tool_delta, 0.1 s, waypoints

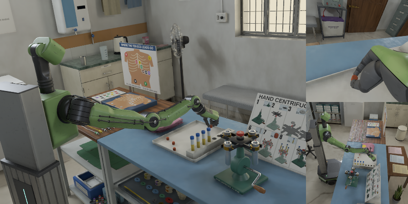R 259 749 1632, 2 94 34, 100 0 -6, 4, tips 15 32 124, 16 58 125, 6 44 70, -10 40 62. Base. Camera 791, -3 33 94, 100 10 0

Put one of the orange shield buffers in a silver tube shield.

R491511457500500500496t501511497i501489496m500500497r500500497 B500500500
